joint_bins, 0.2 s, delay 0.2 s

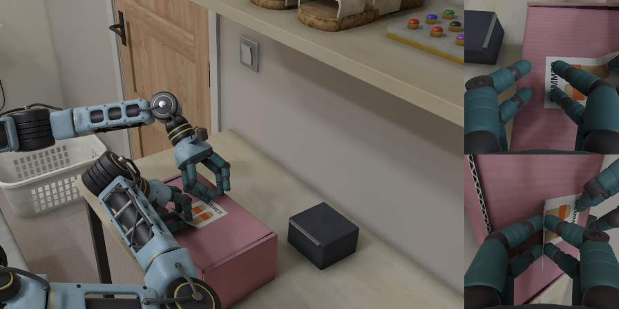R joints 64 25 -71 120 30 -102 76, 492 -42 1046, 65 -2 -76, 76 1 65, 0, tips 18 -2 130, 19 9 130, -19 8 129, -19 -3 128. L joints 72 18 -63 61 -75 68 -148, 593 -32 1059, 3 -77 -64, -100 -1 -4, 21, tips 18 19 131, 19 -19 131, -19 -19 131, -19 18 130. Torso joints 748. Base. Camera 34 -775 1741, 54 66 -53, 77 -63 0

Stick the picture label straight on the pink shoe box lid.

128 128 128 128 128 128 128 0 129 129 128 128 130 128 128 130 128 128 129 128 128 128 128 128 128 128 128 49 128 128 128 128 128 128 128 128 128 128 128 128 128 128 128 128
